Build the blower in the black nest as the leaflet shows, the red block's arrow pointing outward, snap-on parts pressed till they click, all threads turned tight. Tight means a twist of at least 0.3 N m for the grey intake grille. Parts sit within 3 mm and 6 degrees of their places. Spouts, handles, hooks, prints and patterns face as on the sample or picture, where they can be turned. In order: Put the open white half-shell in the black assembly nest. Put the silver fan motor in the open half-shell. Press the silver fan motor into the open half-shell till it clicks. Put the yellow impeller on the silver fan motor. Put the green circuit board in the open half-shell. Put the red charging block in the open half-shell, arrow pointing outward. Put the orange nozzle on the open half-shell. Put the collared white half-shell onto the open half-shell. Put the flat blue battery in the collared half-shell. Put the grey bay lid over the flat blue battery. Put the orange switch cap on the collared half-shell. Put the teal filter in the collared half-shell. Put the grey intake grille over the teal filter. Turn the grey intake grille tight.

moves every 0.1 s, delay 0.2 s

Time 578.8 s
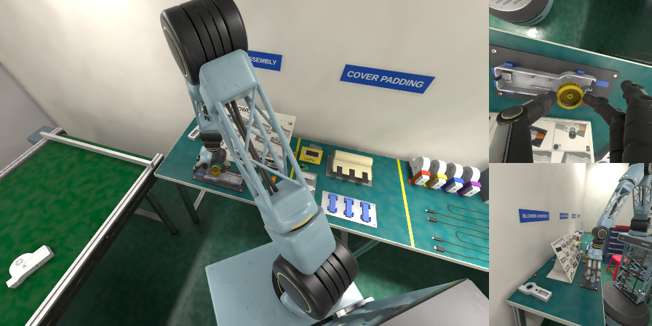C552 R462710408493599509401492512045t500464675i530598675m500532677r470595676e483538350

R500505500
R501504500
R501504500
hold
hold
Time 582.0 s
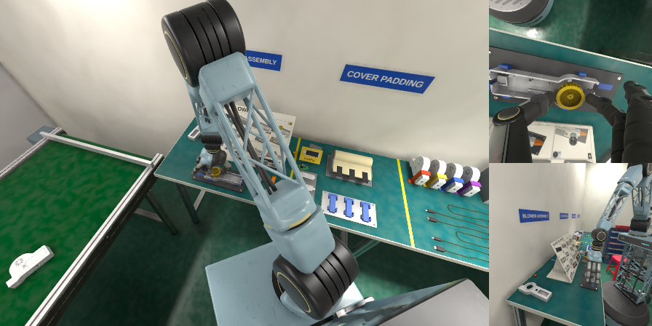C552 R463713408493599508401492512060t500458675i530611668m500540677r470610668e482541352

R500494500i500511491r500511492
R500488499i500509493
R500482499r500505496
R500481500
R500484501
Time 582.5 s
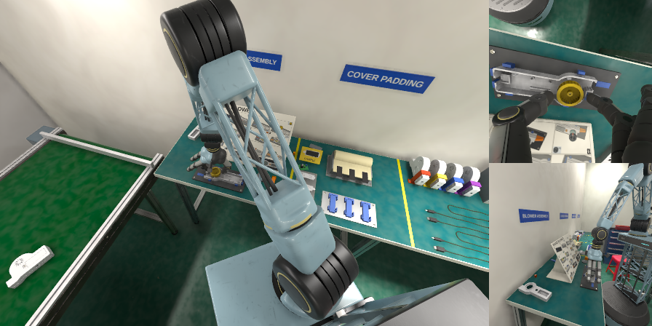C552 R462708408493599508401492512060t500457676i530624657m500540678r470624658e483538349

R500491500r500502498
hold
R500500500
hold
hold
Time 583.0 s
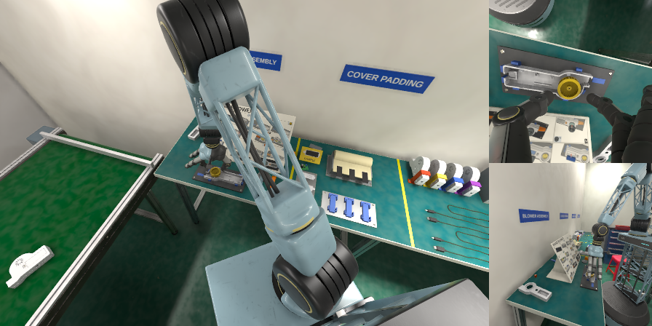C552 R463704408493599508401492512060t500457676i530625657m500540678r470623659e484535346

Rt500498501m500503501
Rt500485504m500515503
Rt500468504m500532503
Rt500458500m500542500
Rt500463496m500534497
Rt500476495m500520496
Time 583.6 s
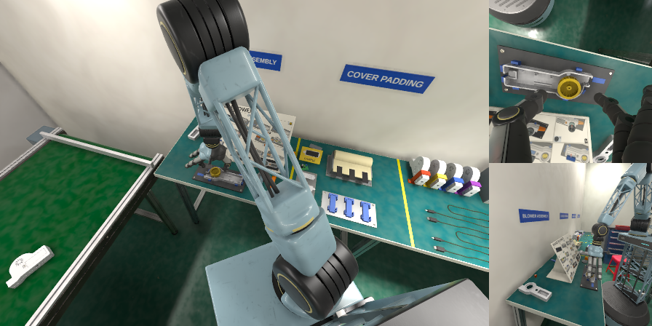C552 R462704408493599508401493512131t500423680i530625657m500578682r470623659e484535346

Rt500489496
hold
Rt500499499
R500497500t500502500m500497500r500502498
R501493500t500506500m500493500
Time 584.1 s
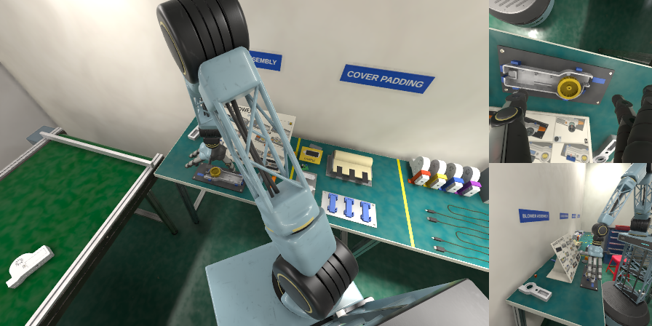C552 R462704408493599508401493512152t500408676i530625657m500591678r470623659e484535346

R504488500502498500500t500509500m500490500
R510485500503497500500t500510499m500490499
R523485501505495499500t500510499m500490499
R539490502508493498500t500508500m500490500
R548494503510491498500t500507500m500490500e530486499
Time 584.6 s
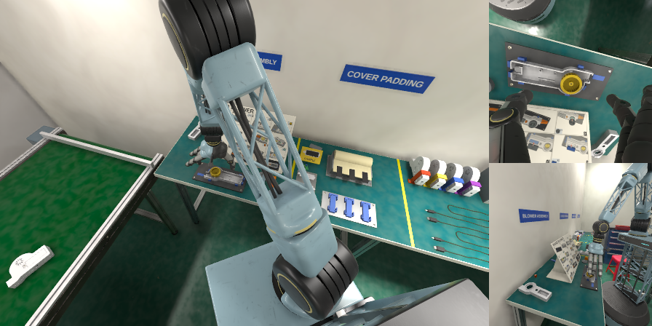C552 R467698409493599512401492508132t500420676i530625657m500576678r470622660e488531343

R548498503509492498500t500506500m500489500e532489504
R545501503507493498500t500507500m500489500e534492509
R542502503505494498500t500507500m500489500
R540502503504494498500t500508500m500489500
R539501502504495499500t500508500m500489500
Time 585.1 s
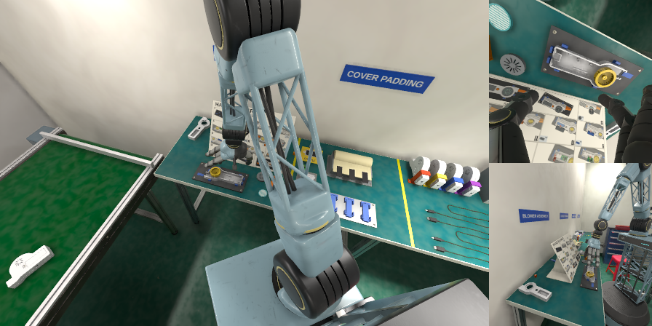C552 R492697411494597525400495492104t500431676i530624657m500558678r470622660e505525345

R538501502503495499500t500509500m500488498
R538501503503495499500t500509500m500488493
R536501503502495499500t500509500m500488488
R536501503502495499500t500509500m500490485
R538501503502495499500t500509500m500491489
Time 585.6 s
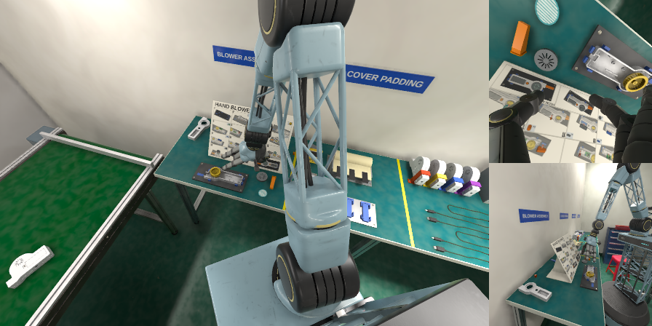C552 R509698412493595529401498483075t500442676i530624657m500540671r470622660e525524350

R539502502501495499500t500509496m500491494
R539502503501495499500t500510491m500490498
R540501503501495499500t500511487m500490500
R540501503501494500500t500511485m500489500
R541501503500494500500t500510489m500495500
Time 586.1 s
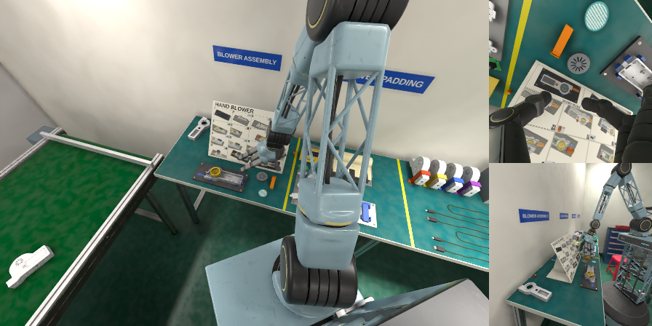C552 R530699414491595531404500473042t500459666i530624657m500524660r470622660e545525352

R542501504500494500500t500509494m500495499
R542501503500494499500t500507499
R544502503499494500500t500506501m500498500
R545502504498494500500t500505501
R547502504497493500500t500507500e544510490
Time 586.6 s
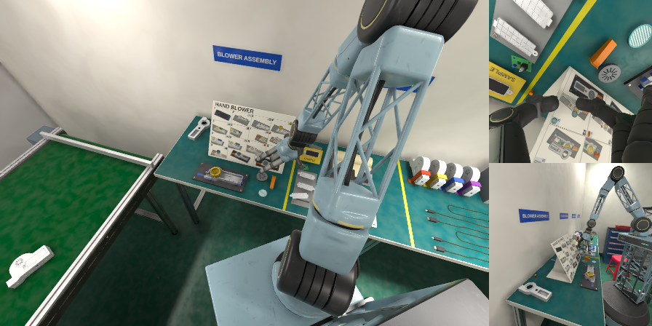C552 R549699416488595529407500463024t500470658i530624657m500518660r470622660e568527350

R549504504496491501500e544513492
R550507506495491502500t500505500e546518494
R541512507496492502500t500501500
R525516506497495501500t500501499i500499501m500496498r500502498
R508515504499497500500t500501500i500500499m500499500r500503497
